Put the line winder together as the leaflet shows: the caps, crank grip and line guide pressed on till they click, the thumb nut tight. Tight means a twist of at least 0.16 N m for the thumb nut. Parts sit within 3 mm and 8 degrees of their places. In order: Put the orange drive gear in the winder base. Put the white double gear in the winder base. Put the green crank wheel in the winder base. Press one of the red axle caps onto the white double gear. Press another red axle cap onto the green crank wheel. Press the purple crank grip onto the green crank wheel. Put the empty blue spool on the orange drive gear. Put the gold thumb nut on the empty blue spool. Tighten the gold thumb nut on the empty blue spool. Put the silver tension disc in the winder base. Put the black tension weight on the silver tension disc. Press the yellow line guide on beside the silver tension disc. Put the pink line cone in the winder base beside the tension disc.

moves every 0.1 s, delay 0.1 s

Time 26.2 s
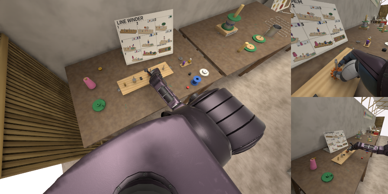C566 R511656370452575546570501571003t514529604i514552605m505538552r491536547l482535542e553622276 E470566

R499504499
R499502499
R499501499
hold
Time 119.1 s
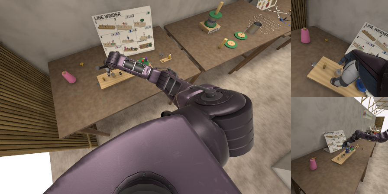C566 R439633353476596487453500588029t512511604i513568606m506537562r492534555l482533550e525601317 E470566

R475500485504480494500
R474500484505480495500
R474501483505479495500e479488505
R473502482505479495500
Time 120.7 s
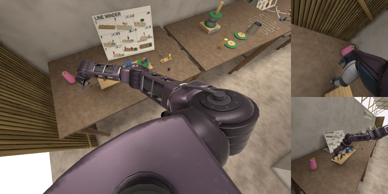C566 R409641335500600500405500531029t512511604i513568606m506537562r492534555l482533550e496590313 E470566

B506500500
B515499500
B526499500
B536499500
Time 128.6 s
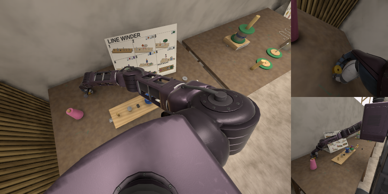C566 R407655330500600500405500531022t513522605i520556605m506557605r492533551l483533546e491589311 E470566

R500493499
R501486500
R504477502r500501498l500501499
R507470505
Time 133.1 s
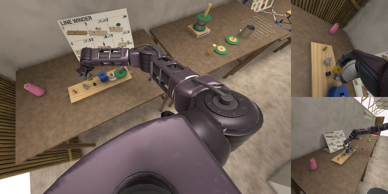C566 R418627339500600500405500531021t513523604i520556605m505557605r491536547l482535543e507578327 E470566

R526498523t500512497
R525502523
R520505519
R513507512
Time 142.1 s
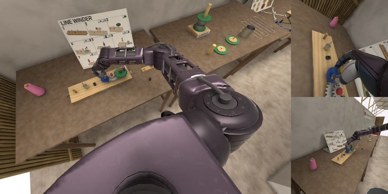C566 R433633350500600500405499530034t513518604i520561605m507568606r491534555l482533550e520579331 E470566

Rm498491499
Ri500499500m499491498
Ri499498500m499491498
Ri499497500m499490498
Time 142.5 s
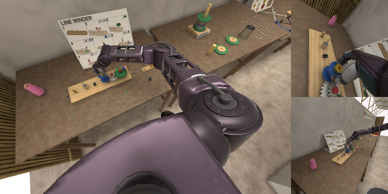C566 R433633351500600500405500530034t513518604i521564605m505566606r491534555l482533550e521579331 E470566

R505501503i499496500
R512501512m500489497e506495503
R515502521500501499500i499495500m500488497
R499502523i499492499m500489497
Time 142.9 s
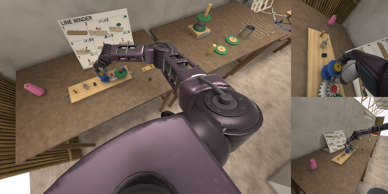C566 R436634355500600500405500531033t513518604i521569606m505557604r491534555l482533550e522578332 E470566

R480502515i498487498m501500500
R475499495i500495499m500506502
R485500478i500501500
R489500470i500503501m500504501
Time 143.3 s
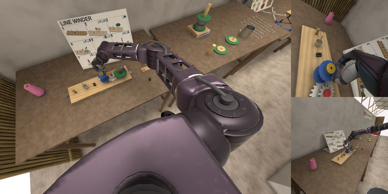C566 R430634357501600500405501531028t513517604i520557605m505558605r491534555l482533550e514577330 E470566

R491499471i500503500
R505498475t504504500i500502500
R522499484
R525500503t500501500
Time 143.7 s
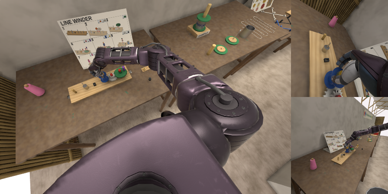C566 R430634347500600500405500531031t513517605i520561605m505561605r491534555l482533550e516579330 E470566

R516500519
R513501530
R512501532m497489498
R497501528m498488498
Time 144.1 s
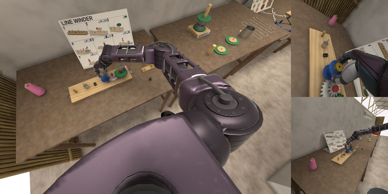C566 R436634354500600500405500530038t513518605i522569606m506567606r491534555l482533550e522579332 E470566

R479501516i498489499m499496499e468496494
R476499494m500501500e475496496
R485499477i500499500
R489499470
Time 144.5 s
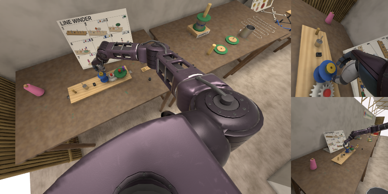C566 R430635356501600500405501531030t513517605i520560605m505560605r491534555l482533550e514577330 E470566

R491500472
R505500475t505504500i500501500
R522500483
R525499503t501501500
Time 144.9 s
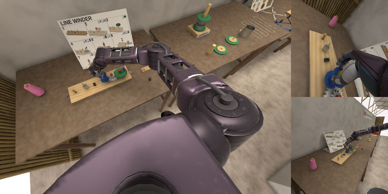C566 R430635347500600500405500531031t513517605i520561605m505561605r491534555l482533550e515578330 E470566

R516499520
R513500530t499500500m499494499
R512501532m498488498
R497501528i498494500m499487498
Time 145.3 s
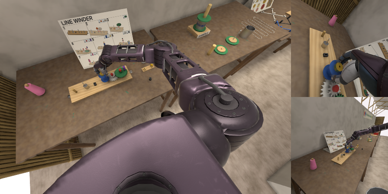C566 R436634353500600500405500530038t513518605i522569606m505567606r491534555l482533550e522578332 E470566

R480501517i498488499m500495499
R476499494m500501501
R484499477i500499500m500503501e493498499
R488499470i500502501
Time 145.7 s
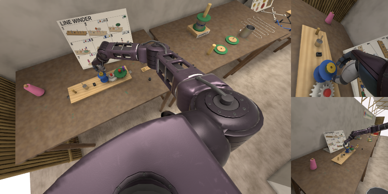C566 R430635355501600500405501531030t511517605i520559605m505560605r491534555l482533550e515577330 E470566

R491499472t502501500m500501500
R506499475t505504500i500501500
R522500484
R524500503t501501500
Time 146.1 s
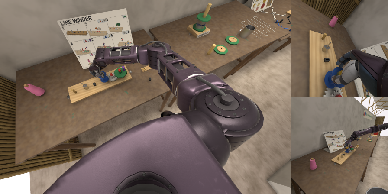C566 R430634347500600500405500531031t513517605i520561606m505561606r491534555l482533550e515577330 E470566

R515499520
R513500531
R512501532m498489498
R497501527i498494499m498488497
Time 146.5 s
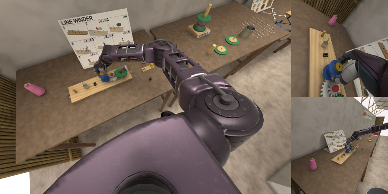C566 R436634355500600500405500531036t513518605i522570606m506563606r491534555l482533550e522576332 E470566

R479501516i498489499m499496499
R476499494m500501500
R485499477i500499500
R489499470e499499500
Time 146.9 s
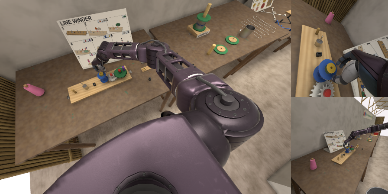C566 R430635357501600500405501531031t510516605i520560605m505560605r491534555l482533550e514576330 E470566

R490500471i500501500
R505500476t506506499
R521500484t505509499
R524500503t502504499
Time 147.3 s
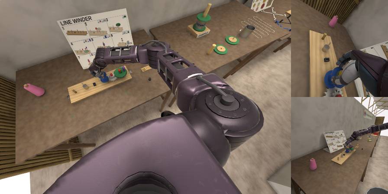C566 R430635347501600500405500531032t513516604i520561605m505561605r491534555l482533550e515577330 E470566

R515499519t499500500
R513500529m499494499
R514501530m498489498
R506501524m498488498
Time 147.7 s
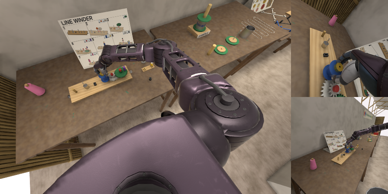C566 R435634353500600500405500530038t513518604i523568606m506568606r491534555l482533550e522576333 E470566

R494500512i496488499m499494499
R486499493i498491499m500500501
R486499481i500497500
R492500483i501501500m500502500
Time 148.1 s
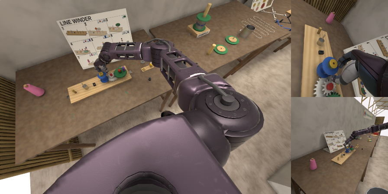C566 R433635356500600500405500531029t513518604i519559605m505559605r491534555l482533550e518576331 E470566

Ri501500500
Rm500501500
R500499499
Ri500500501m500499500
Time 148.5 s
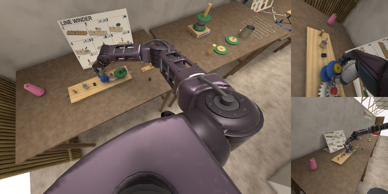C566 R432635353500600500405500531031t513518604i520562605m505561605r491534555l482533550e517576331 E470566

Rt500504500i500501500m500495500
hold
Rt500504500m500495500
Rt500504500m500501500
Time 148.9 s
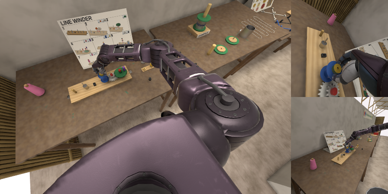C566 R432635353500600500405500531027t513521604i520562605m505558606r491534555l482533550e518576331 E470566

hold
Rt500503500
Rt500503500
Rt500503500
Rt500500499m500498499
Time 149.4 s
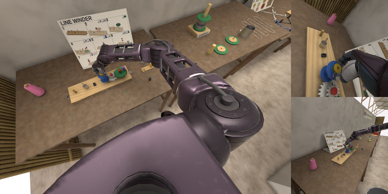C566 R432635353500600500405500531024t513524604i520563605m505560606r491534555l482533550e517576331 E470566

Rt501511496i499494499m500493497r500500499l500500499
Rt501516495i499491499m500491497r500500498l501500498
hold
Rt502518494i499491498m500491497r500500498l501500498
Rt503522491i499490497m500490496r500500498l501500498
Rt503523490i499488497m500489496r500500498
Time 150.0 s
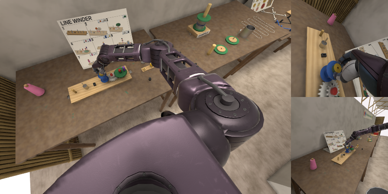C566 R432635353500600500405500531019t512527604i520560605m505557605r492534551l483533547e517576331 E470566

Rt503524490m500488496r500500498l500500498
Rt503525489i498487497m500487495r500500498l500500498
R499499498500501500500t504530485i498484495m499484493r500500498
R499499498500507500500t505533483i498482495m499483493r500500498l500501498
R499499498500514500500r500501498e499499500
R499499498500518500500
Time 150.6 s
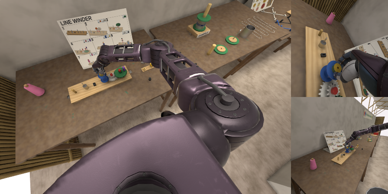C566 R432635353500600500407500536018t511527604i521560605m504555605r492534549l482533544e517576331 E470566

R499499498500519500500r500501499l500501499
R499499499501519500500
R499499499501519500500t510533483r500501499
R500499499500518500500
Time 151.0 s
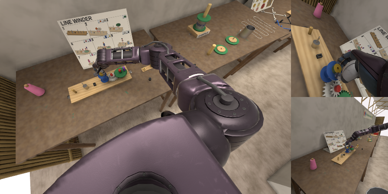C566 R432635353500600500418500558016t507528603i522558605m504555605r492535548l482534543e517578330 E470566

R500499500500518500500t513533482l500501499
R500499500500519500500
R499499499501519500500i495483494
R497499497500518500500t513530483i495481493m501493496
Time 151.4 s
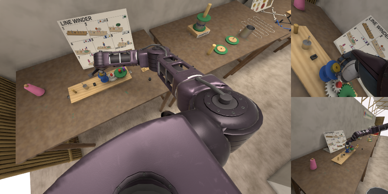C566 R432635353500600500435500576009t508531603i522559605m504546602r492536547l482535542e515580329 E470566

R496499497500518500500i495479492m501500500
R495499497500518500500m500503502e485500496
R494499496500518500500e484499496
R494498497500518500500i499482493m500501501e483495497
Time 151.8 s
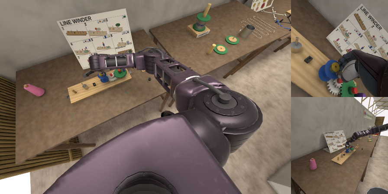C566 R432635353500600500455500589005t508533601i518557604m505546601r492536547l482535542e511581327 E470566

R493498496500516500500t514524486i500485495m500494497e484495496
R493498497500510500500t514527485i500482494m500490495e488494498
Ri499482494
Rt509528485i499484495
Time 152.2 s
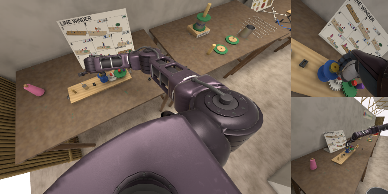C566 R433635353500600500473500596001t508535601i519554604m505543601r492536547l482535542e506580326 E470566

Rt509529484i499483495m499492497
R498500499500500500500t509529483i499483494
Rt510528483i498482493m498490495
Rt508523486m497485492
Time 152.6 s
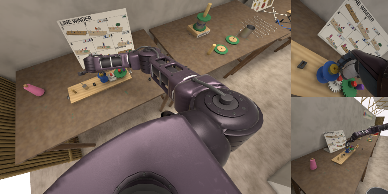C566 R433635354500600500474500597000t510543599i519550604m507548604r492536547l482535542e506579326 E470566

Ri498486494
hold
R500499498500500500500m498483491
hold
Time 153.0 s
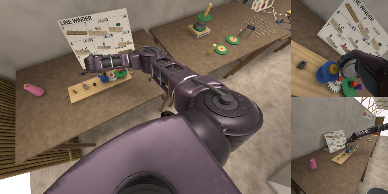C566 R434635354500600500475500597000t511545599i520549604m505549604r492536547l482535542e507579326 E470566

Rt506520486
Rt503516488i498487495m499489494
Rt503514488
R500499498500500500500i497487495m499495498
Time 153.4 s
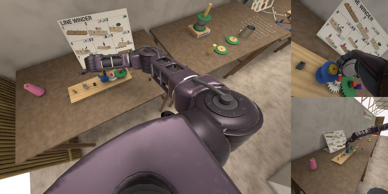C566 R434635355500600501475500597000t516552596i522548604m505537599r492536547l482535542e507579326 E470566

hold
Rt500512489i496487495
Rt500512490m499498499
Ri496488496m499498498
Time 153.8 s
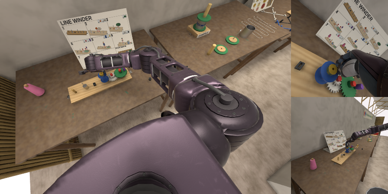C566 R434635355500600501476499597000t516551595i523547604m505535598r492536547l482535542e507579326 E470566

R496499493500498500500t499504496i496492498m498503501r500500501l500500501
R492499489499497500500t497483505i498504502m499514505r500499503l500499503e495496500
R492499488499496500500t497465508i499514503m499527507r500498507l501497505
Rt498464508i500515502m499523505r500499504l500498504
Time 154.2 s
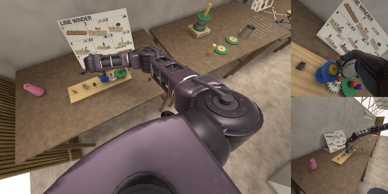C566 R433634354500600501475499597000t514549595i522551606m503543601r492535549l482535544e506579326 E470566

Rt500460508i500513500m499518502
Rt502459508i499505499m501507500r500500502l500500501
Rt503456508l501500501
Rt503465504i499499500m502500501r500500503l501500503
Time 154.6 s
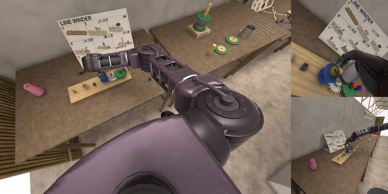C566 R432633353500600500473500596040t513512603i522564606m504564605r492534554l482533548e506578327 E470566

Rt500494501l500500501
Rt499512501i499499500l500500501
Rt498517501i499499499m500499500l500500501
Rt499512500
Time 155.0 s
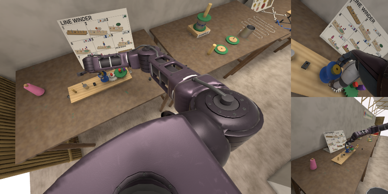C566 R432634353500600500472500596044t513507604i521563607m505564606r492534556l482533549e506578327 E470566

Ri499499499
Rt500503500m501499500
R499500499500499500500
R499499499500496500500
R499499498500493500500
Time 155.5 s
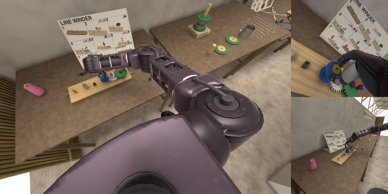C566 R432634353500600500472500596034t513516605i520562605m506563605r492534556l482533550e506578327 E470566

R500499498500489500500
R499499498500485500500
R499499499500482500500
R499499499500480500500
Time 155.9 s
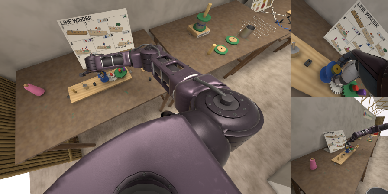C566 R432634353500600500457500590033t513516605i520562605m506563605r492534556l482533550e510577328 E470566

R499499498500479500500
R500500498500478500500
R499500499500479500500e510493505
R499499499500479500500
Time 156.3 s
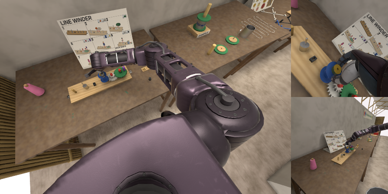C566 R431634352500600500436501577033t513516605i520562605m506563605r492534556l482533550e513577330 E470566

R499499499500480500500
R499499498500481500500
R499499499500483500500
R499499498500484501500
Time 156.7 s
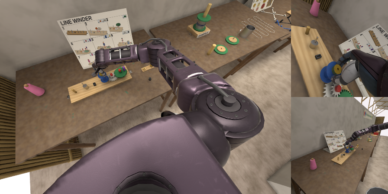C566 R431634352501600500418501557033t513516605i520562605m506563605r492534556l482533550e516574331 E470566

R499499498500486501500
R500499498500488500500
R500499499500490500500
R500500499500492500500
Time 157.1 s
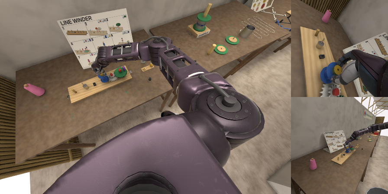C566 R431634352500600500408500540033t513516605i520562605m506563605r492534556l482533550e516573332 E470566

R499500499500494500500
R499499498500496500500
R499499498
R500499498500499500500
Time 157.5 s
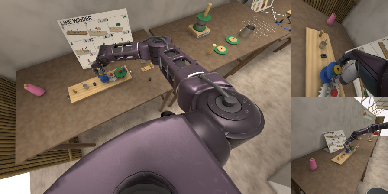C566 R431634352500600500405500532033t513516605i520562605m506563605r492534556l482533550e516573332 E470566

hold
hold
R499499499i500499500
Rt500505499i500497499m499497499r500500499l500500499
R499498498t500501500i500499500m500499500r500499500l501500500
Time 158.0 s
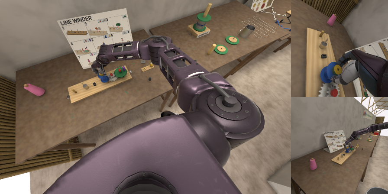C566 R431634352500600500405500531033t513516605i520561605m506563605r492534556l482533550e516573332 E470566

Rm500499500l501500500
hold
hold
R503500510e500496501
R505500520
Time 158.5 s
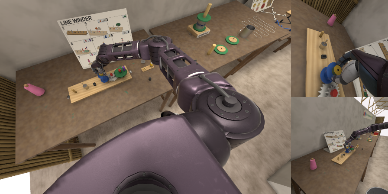C566 R431634352500600500405500531031t513518605i520561605m506561605r492533556l483533550e516572332 E470566

R498500520
R488500510
R487500491
R492499477
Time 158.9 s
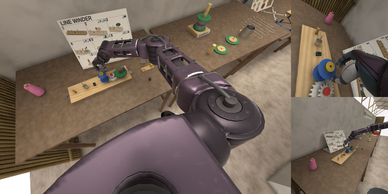C566 R430634359500600499405500531031t513518605i520561605m506561605r492533556l483533550e513572331 E470566

R492499470501500500500
R489499469
R502499472t508504500
R520499482t506507500
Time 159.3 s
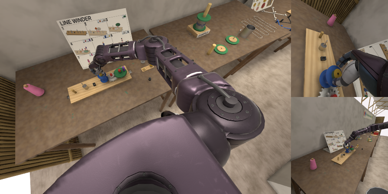C566 R426634349500600500405500531034t511514605i520561605m506561605r492533556l483533550e512572331 E470566

R526500502t502503500e526496508
R517500519t499501500e511495504
R512500528e504494503
R511500531m498492499
